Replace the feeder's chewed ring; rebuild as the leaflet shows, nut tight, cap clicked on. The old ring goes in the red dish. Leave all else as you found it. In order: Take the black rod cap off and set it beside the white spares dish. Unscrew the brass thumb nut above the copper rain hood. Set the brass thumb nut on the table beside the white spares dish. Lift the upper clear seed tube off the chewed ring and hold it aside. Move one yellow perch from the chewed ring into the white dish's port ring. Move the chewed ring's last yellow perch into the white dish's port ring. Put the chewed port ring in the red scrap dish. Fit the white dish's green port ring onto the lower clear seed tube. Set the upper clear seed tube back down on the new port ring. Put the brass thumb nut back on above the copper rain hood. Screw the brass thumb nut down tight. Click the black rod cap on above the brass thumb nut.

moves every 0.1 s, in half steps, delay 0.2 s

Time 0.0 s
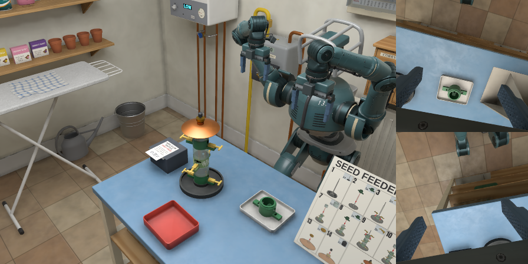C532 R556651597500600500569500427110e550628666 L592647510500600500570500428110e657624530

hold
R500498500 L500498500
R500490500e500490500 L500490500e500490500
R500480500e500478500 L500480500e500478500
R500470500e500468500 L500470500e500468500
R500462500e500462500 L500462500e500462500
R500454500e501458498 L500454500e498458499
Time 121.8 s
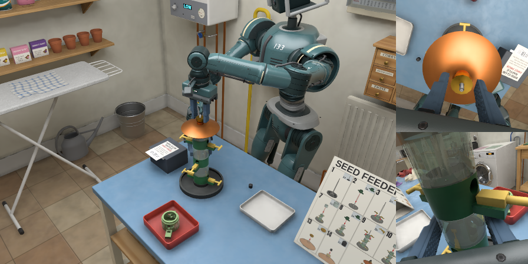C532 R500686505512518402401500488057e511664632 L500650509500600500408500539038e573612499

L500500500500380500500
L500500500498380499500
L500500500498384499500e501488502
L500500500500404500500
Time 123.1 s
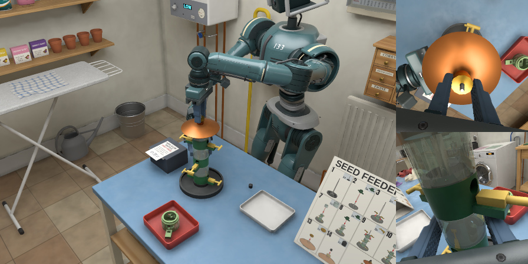C532 R500686505512518402401500488057e511664631 L500650509500600500457500410028e573609500

L500500500502608499500
L500500500500618500500
L500500500500620500500
L500500500500620500500
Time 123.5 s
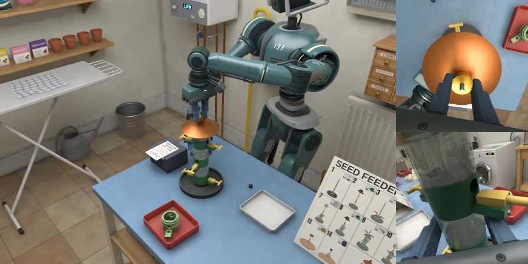C532 R500686505512518402401500488057e511664631 L500650509500600500411500455027e573611499

L500500500500620500500e500500500
L500500500501622498500
L500500500501622498500
L500500500500620500500
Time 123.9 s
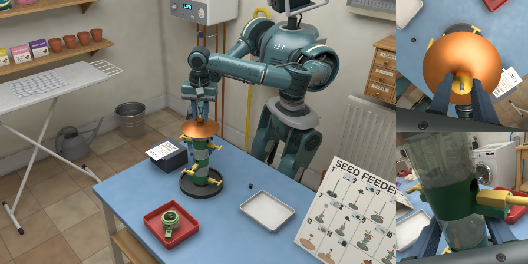C532 R500686505512518402401500488057e511664631 L500650509500600500409500541027e573612499

L500500500500620500500
L500500500500622500500
L499500502502622501500
L499500502501620498500
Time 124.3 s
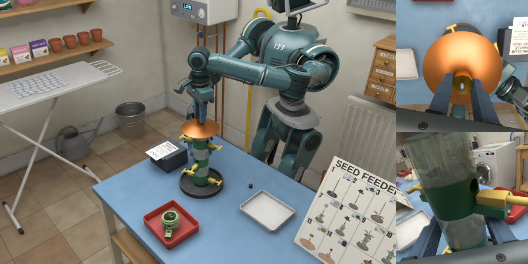C532 R500686505512518402401500488057e511664631 L500650509500600500474500597027e573614499

L499500502501620498500e499498502
L499500502502622499500
L499500502502622499500
L499500502502620499500
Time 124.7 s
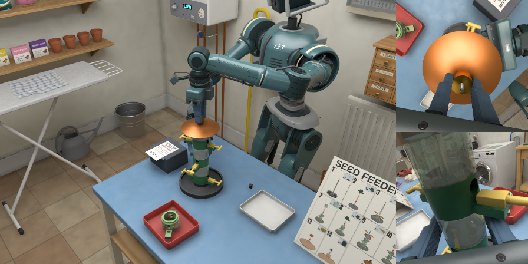C532 R500686505512518402401500488057e511664632 L500650509500600499559501581027e572614499

L499500502502620499500
L499500502502622499500
L499500502502622499500
L499500502501620498500
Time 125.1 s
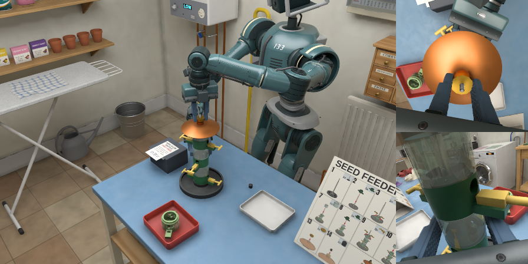C532 R500686505512518402401500488057e511664632 L500650509499600500600501505027e572615499

L499500502501620498500
L499500502501622498500e499498502
L499500502501618498500
L499500502500596500500
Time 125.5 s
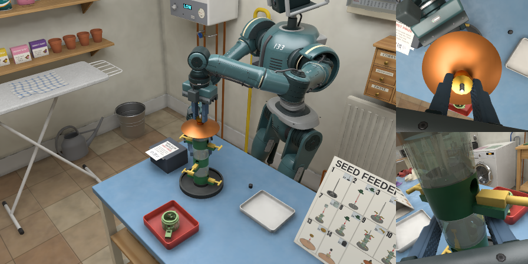C532 R500686505512518402401500488057e511664632 L500650509500600500567500426027e572616499

L499500502500566500511
L499500502500512500500
L499500502500462500500
L500500500500420500500
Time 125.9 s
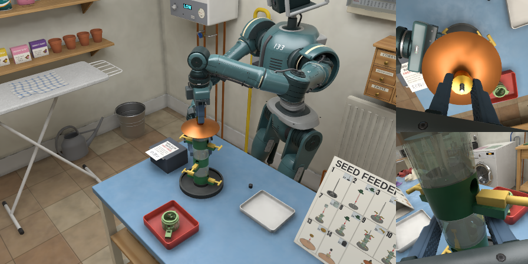C532 R500686505512518402401500488057e511664632 L500650509500600500513500401033e571616499

L501500498500392500500
L501500498500380500500
L501500498500380500500e502490501
L500500500500380500500
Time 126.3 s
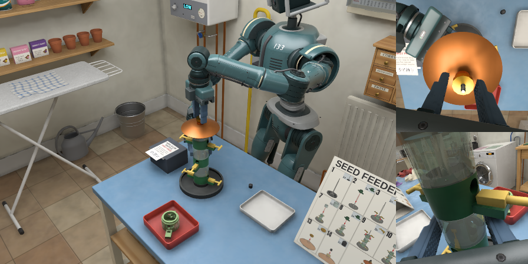C532 R500686505512518402401500488057e511665631 L500650509500600500569500428038e572616499

L500500500500378500500
L500500500500380500500
L500500500498380499500
L500500500498378499500
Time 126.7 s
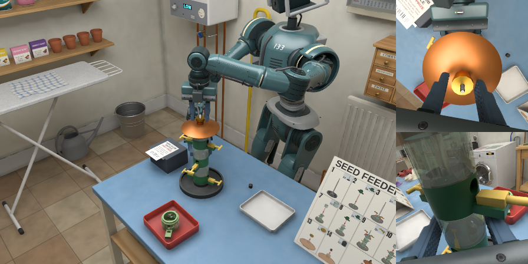C532 R500686505512518402401500488057e511665632 L500650509500600500600500508038e572615499

L500500500500378500500
L500500500500380500500
L500500500500380500500e506492500
L500500500500380500500
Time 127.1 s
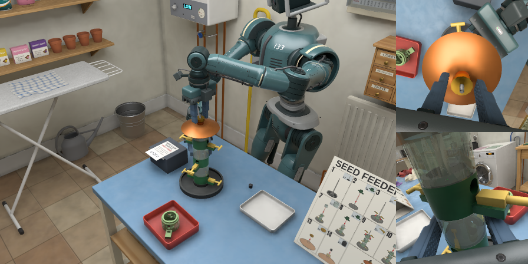C532 R500686505512518402401500488057e511665632 L500650509500600500556500583038e572615499

L500500500498380499500
L500500500498380499500
L500500500500378500500
L502500501500378500500
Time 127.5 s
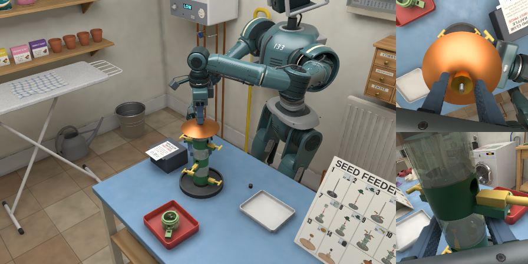C532 R500686505512518402401500488057e511664632 L500650509500600500461500592038e572613499

L500500500498380499500
L500500500498380499500e506488502
L500500500500380500500
L500500500500380500500
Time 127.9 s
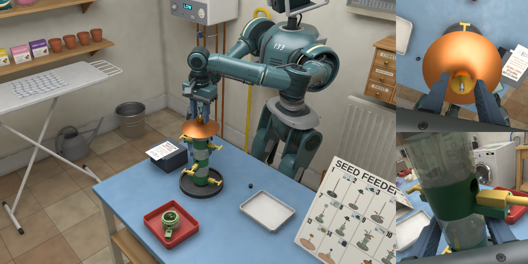C532 R500686505512518402401500488057e511664631 L500650509500600500408500539038e573612499

L501500498500380500500
L500500500498378499500
L500500500498382499500
L499500502500404500500
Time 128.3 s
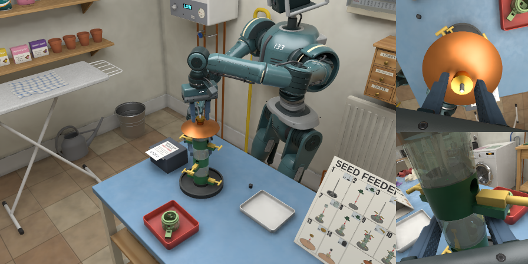C532 R500686505512518402401500488057e511664632 L500650509500600500412500453038e573611500

L500500500500430500478
L501500498500462500500
hold
L500500500
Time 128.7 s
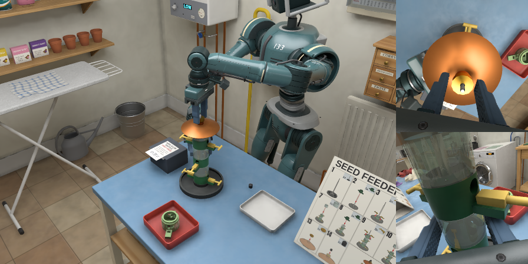C532 R500686505512518402401500488057e511665631 L500650509500600500459500409029e573610500

hold
hold
L500500500500526500500
L500500500500554500500
L500500500500582500500
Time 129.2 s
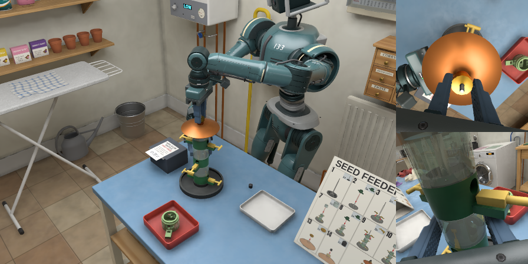C532 R500686505512518402401500488057e511664631 L500650509500600500457500410028e573610500

L500500500502600501500e498500499
L500500500502608501500
L500500500500612500500
L500500500500612500500
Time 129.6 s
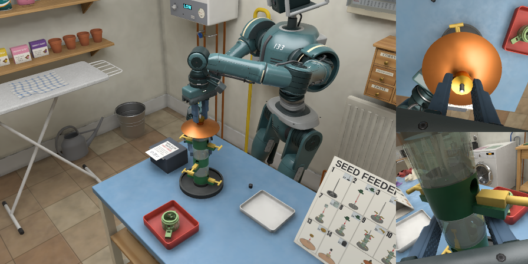C532 R500686505512518402401500488057e511664631 L500650509500600500408500462028e573611499

L500500500500612500500
L500500500500610500500
L500500500500612500500
L500500500500612500500
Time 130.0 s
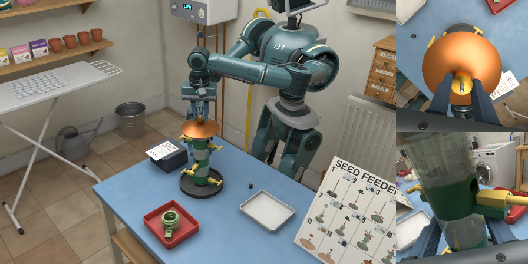C532 R500686505512518402401500488057e511664631 L500650509500600500405500532027e573612499

L499500502500612500500
L499500502500612500500e498496501
L499500502500612500500
L499500502500612500500
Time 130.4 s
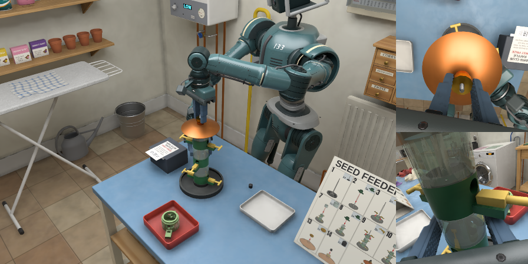C532 R500686505512518402401500488057e511664632 L500650509500600500459500591027e573613499

L499500502502612499500
L499500502502612499500
L499500502502612501500
L499500502502612501500
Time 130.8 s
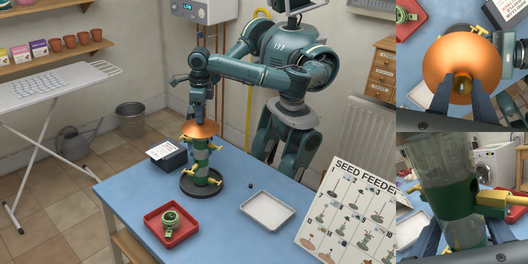C532 R500686505512518402401500488057e511664632 L500650509500600500538500592027e572614499

L499500502502610501500
L499500502500602500500
L499500502500588500500
L499500502500564500500
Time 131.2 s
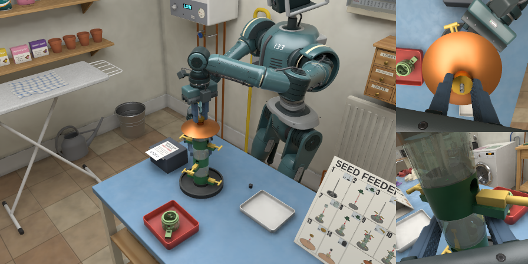C532 R500686505512518402401500488057e511665632 L500650509500600500593500537027e572615499

L499500502500542500500
L499500502501532498500
L499500502501530498500
L499500502500528500500
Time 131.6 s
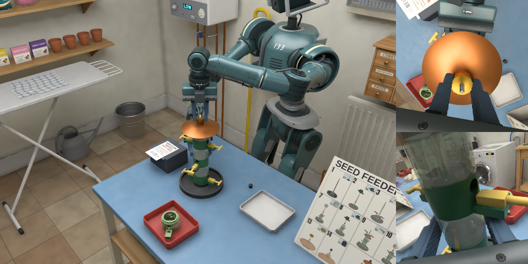C532 R500686505512518402401500488057e511665632 L500650509500600500600500496027e572616499

L499500502500528500500
L499500502500530500500
L499500502501530498500
L499500502501530498500
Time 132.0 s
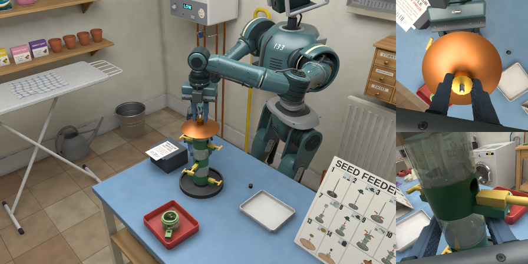C532 R500686505511518402401500488057e511665632 L500650509500600500597500476027e572616499

L499498502500530500500e502494501
L499498502500528500500
L499498502500528500500
L499498502500530500500
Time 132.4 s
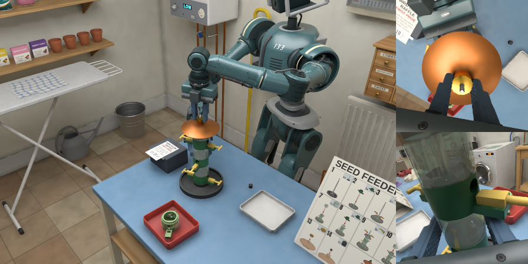C532 R500686505511518402401500488057e511665632 L500650509500600500590500456027e572616499

L499498502500530500500
L499498502500530500500
L499498502500530500500
L499498502500530500500
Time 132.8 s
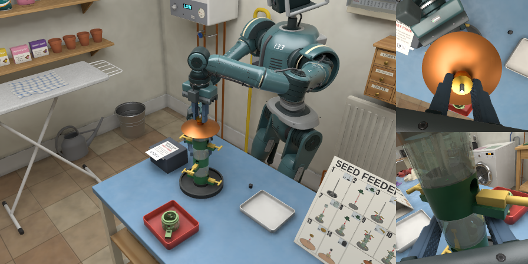C532 R500686505511518402401500488057e511665632 L500650509500600500579500439027e572616499

L499498502500534500500
L499498502500552500500
L499498502501572498500
L499498502501584498500
